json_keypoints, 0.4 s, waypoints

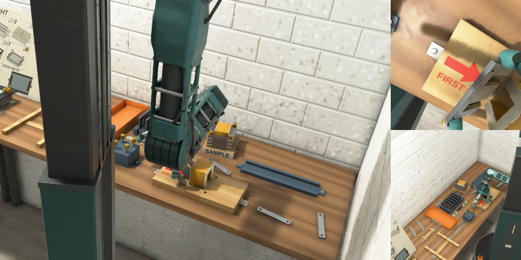R 76 261 65, -10 5 -99, 91 -39 -11, 144, tips 0 -116 131, 54 31 153, -54 31 153. Base. Camera 88 -767 794, 3 85 -52, 100 2 9
{"arm": {"points": [87.9, 255.0, 184.3, 1.3, 293.0, 74.0, 150.7, 228.3, 56.0], "thumb": [0.0, -116.0, 131.1], "index": [53.9, 31.1, 153.3], "middle": [-54.0, 31.2, 153.1]}, "base": [0.0, 0.0, 0.000]}

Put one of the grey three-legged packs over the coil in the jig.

{"arm": {"points": [98.1, 251.7, 165.9, 3.4, 292.8, 69.6, 135.2, 235.7, 30.6], "thumb": [0.0, -115.7, 131.8], "index": [44.6, 25.6, 153.4], "middle": [-44.8, 25.6, 153.3]}, "base": [0.3, 0.0, 0.000]}
